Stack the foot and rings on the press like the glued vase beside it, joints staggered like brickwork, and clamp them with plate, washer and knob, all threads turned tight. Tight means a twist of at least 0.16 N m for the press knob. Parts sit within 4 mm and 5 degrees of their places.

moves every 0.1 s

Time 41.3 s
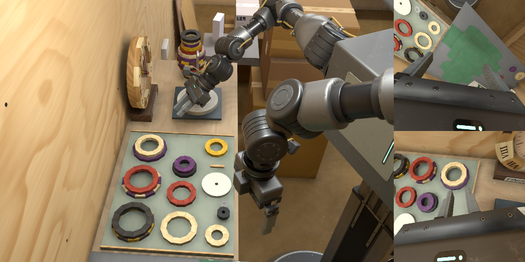C545 R483737509433571477468500595026e574666568 L531677366500600500537500407110e583574339

R481500487500505500500e451467493
R481499489500505501500e459479490
R478500492500506501500e460482487
R467505499500508500500e455483481
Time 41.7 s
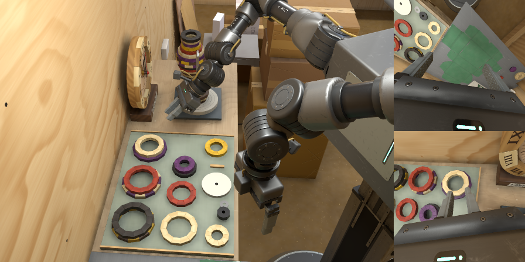C545 R474738505431570483476500597026e555655563 L531677366500600500537500407110e582574339

R458513504500509500500e452489477 Le501500500
R462529503e456501474
R473540500e463513475
R484537500e475518481
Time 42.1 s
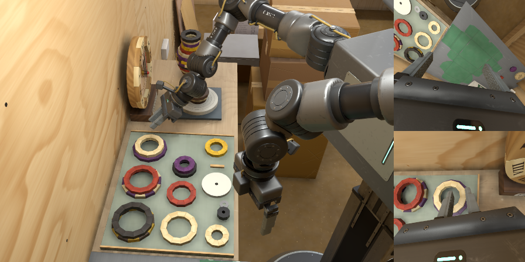C545 R460750505430571487482500598026e536654553 L531677366500600500537500407110e583574339

R493527500e486516488
R497515500e494511494
R499507499500500500500e497506497
R500503500e499502499
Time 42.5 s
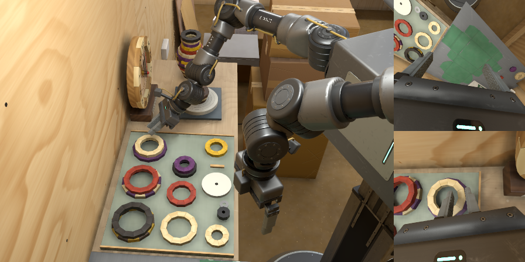C545 R459756505430571487482500598026e532659550 L531677366500600500537500407110e583574339

R500501500e500500500
Re500500500
hold
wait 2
R500501500
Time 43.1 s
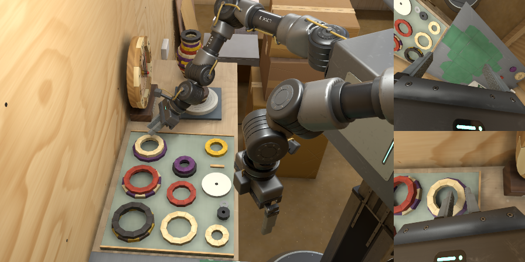C545 R458756505430571487482500598026e532659550 L531677366500600500537500407110e583574339

R497505499e499507498
R494511499e496510495
R493515499e493511492
R494515499
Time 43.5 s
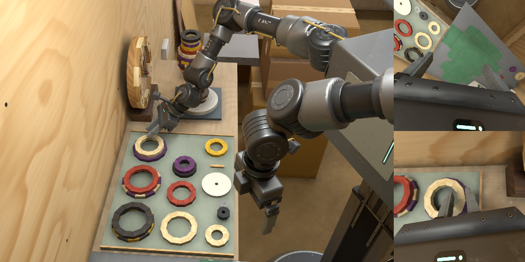C545 R456760505430571487482500598026e531663548 L531677366500600500537500407110e582574339

R497511499
R499506500
R500502500
hold
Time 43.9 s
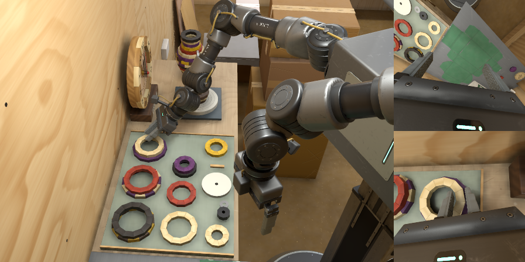C545 R455764505430571487482500598026e529665546 L531677366500600500537500407110e582574339

hold
R500500500500500500474
hold
hold
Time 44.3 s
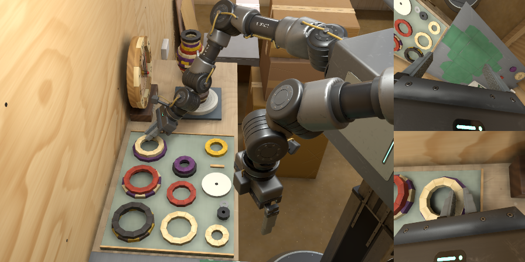C545 R455764505430571487482500598018e529665546 L531677366500600500537500407110e582574339

hold
hold
hold
R500492500
R502482502
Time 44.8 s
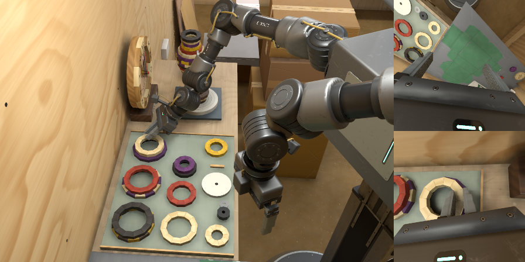C545 R455762505430571487482500598017e530664546 L531677366500600500537500407110e582574339

R506470508500503500500
R513462516500506500500
R520460526500510500500
R525461533500512500500
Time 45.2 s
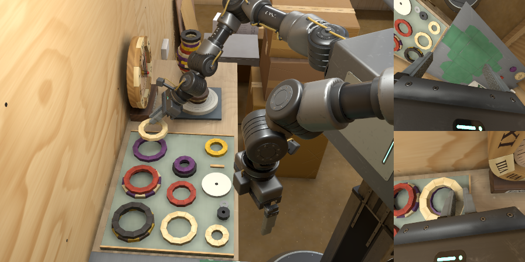C545 R462747513429571495493500600017e540657555 L531677366500600500537500407110e582574339

R527465535500513500500
R526465535500513500500
R526465535500513500500
R527465535500514500500e544494517
